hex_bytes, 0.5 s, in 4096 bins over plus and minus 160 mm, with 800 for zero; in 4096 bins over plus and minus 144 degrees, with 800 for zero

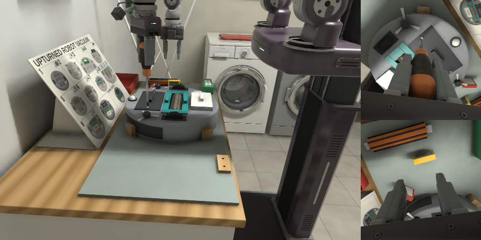R -29 265 1130, 0 100 0, 100 0 -5, 46. L -97 193 765, 0 100 0, -58 0 81, 30. Base. Camera 436, 1 46 89, 100 -3 0

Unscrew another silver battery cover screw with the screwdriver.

80080080080080080081B8018098688008008C3C80800800800
